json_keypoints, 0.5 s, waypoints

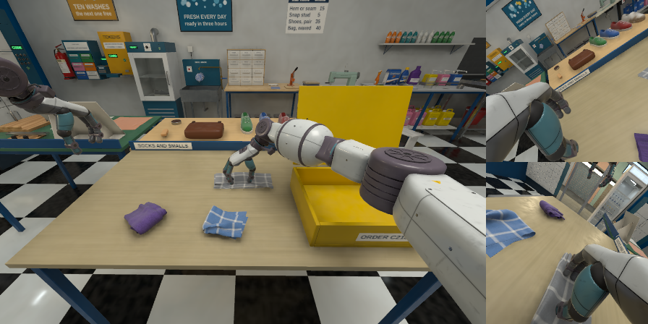R 912 10 21, 1 0 -100, -2 100 0, 59, tips 21 18 153, 34 97 155, 10 98 154. L 800 521 255, 0 0 -100, -100 0 0, 60, tips 21 -18 153, 34 -98 154, 9 -99 154. Base. Head 0 32. Camera 246 0 520, 85 0 -52, 0 -100 0
{"right": {"points": [911.4, 10.8, 140.9, 912.9, -29.2, 21.0, 911.6, 50.2, 20.8], "thumb": [21.1, 17.8, 153.2], "index": [33.5, 97.2, 154.8], "middle": [9.5, 98.0, 154.4]}, "left": {"points": [799.8, 520.7, 374.6, 759.9, 520.5, 254.6, 840.0, 520.6, 254.7], "thumb": [21.3, -17.9, 152.8], "index": [34.1, -98.3, 154.4], "middle": [9.0, -98.7, 154.1]}, "base": [0.0, 0.0, 0.000], "head": [-0.001, 0.550]}

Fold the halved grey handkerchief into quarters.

{"right": {"points": [911.4, 10.5, 135.9, 912.9, -24.6, 16.2, 911.9, 43.8, 15.6], "thumb": [21.1, 23.8, 153.2], "index": [33.3, 92.2, 154.7], "middle": [9.5, 93.0, 154.4]}, "left": {"points": [800.2, 520.7, 374.4, 760.1, 520.4, 254.3, 840.6, 520.5, 254.4], "thumb": [21.4, -17.7, 152.8], "index": [34.0, -98.5, 154.4], "middle": [9.0, -98.8, 154.0]}, "base": [0.1, -0.1, 0.000], "head": [-0.003, 0.550]}
